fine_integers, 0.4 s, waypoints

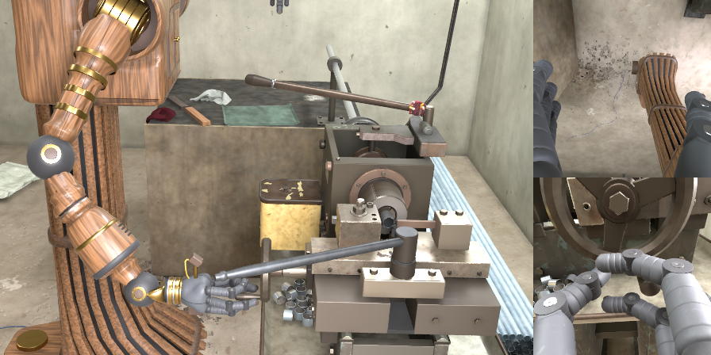R 380 -546 128, 100 0 -2, 0 -100 -1, 34, tips 0 -21 145, 23 -12 126, 0 31 150, -23 -14 125. L 436 367 606, 0 0 -100, 0 -100 0, 126, tips 0 76 145, 23 -74 147, 0 -74 147, -23 -74 147. Camera 418 -1772 924, 0 92 -39, 100 1 2
38035,-54641,12788,-22385,109,-21992,3435,0,-2083,14523,2303,-1173,12598,0,3122,14955,-2303,-1419,12469,43594,36686,60577,-31399,21,22,12610,0,7574,14486,2303,-7410,14652,0,-7410,14652,-2303,-7410,14652

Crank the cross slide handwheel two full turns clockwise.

38215,-49809,16521,-22208,-96,-22149,1252,0,-1938,14482,2303,-1402,12495,0,1147,14511,-2303,-1345,12466,43501,36980,60529,-31424,21,3,12610,0,7574,14486,2303,-7410,14652,0,-7410,14652,-2303,-7410,14652
